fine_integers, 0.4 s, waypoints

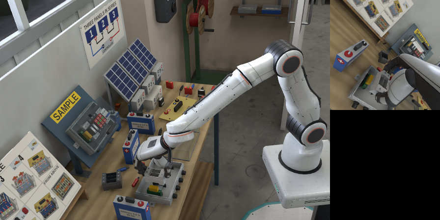R 666 38 111, -8 -16 -98, 93 -38 -1, 73, tips 22 19 177, 34 113 178, 9 113 177, -14 60 80, -31 60 72. Base. Camera 589 1007 1102, 1 -81 -58, -99 5 -9
66566,3848,11057,25274,17018,-2340,7277,2154,1875,17685,3383,11267,17803,883,11296,17746,-1414,5985,7969,-3112,5973,7245,0,0,0

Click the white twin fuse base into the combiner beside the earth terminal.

66682,3723,8085,25377,17101,-2233,5785,2655,7826,15862,3109,8069,17110,778,8220,16848,-1432,6020,7928,-3056,5970,7246,3,-3,0
